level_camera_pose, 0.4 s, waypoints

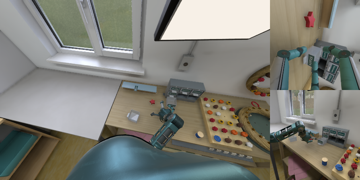R 236 667 368, 21 43 88, 47 -83 30, 53, tips 0 -35 152, 30 17 153, -30 18 152. Base. Camera 732, 0 78 62, 100 0 0
R559667342521543588547417530053t500500500i500500500m500500500 B500500500

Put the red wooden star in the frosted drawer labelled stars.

R555666345496549587492413549053
